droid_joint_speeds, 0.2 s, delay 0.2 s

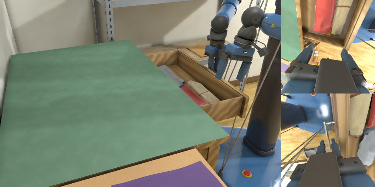R joints -44 -38 124 0 -87 -45, 168 -131 762, 0 0 -100, 100 -1 0, 23. L joints -29 -28 136 -7 -96 -63, 289 130 862, 24 0 -97, -97 1 -24, 94. Torso joints 687. Base. Camera 917 842 1312, -30 -81 -50, -93 36 -2

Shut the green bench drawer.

[0.00, 0.03, -0.19, 0.00, 0.16, 0.00, 0.75, 0.00, 0.00, 0.00, 0.00, 0.00, 0.00, 0.00, 0.000, 0.000, 0.000, 0.00]
